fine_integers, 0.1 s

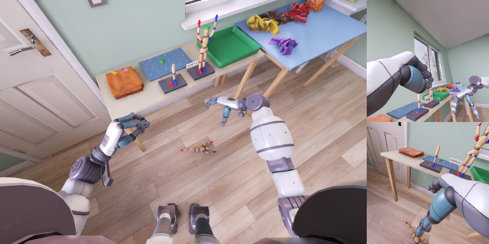R 577 -183 752, -13 32 -94, 81 59 9, 119, tips 21 -14 152, 33 129 154, 9 130 154. L 390 158 982, 56 -74 -36, -52 3 -85, 0, tips 21 -52 153, 34 -64 154, 9 -66 154. Base. Camera 119 1 1510, 47 0 -88, 1 -100 0
57739,-18281,75174,-12793,-25573,-3345,11900,2134,-1371,15187,3338,12946,15367,900,13031,15449,39047,15761,98215,-12547,21511,-16901,0,2115,-5157,15255,3397,-6379,15434,871,-6563,15419,0,0,0

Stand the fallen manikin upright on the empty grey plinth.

57985,-16585,73823,-14522,-25110,-1537,11900,2125,-1353,15192,3340,12947,15366,839,13032,15449,39035,15766,98203,-12547,21519,-16901,0,2195,-5306,15221,3343,-6201,15365,810,-6492,15360,12,2,-1
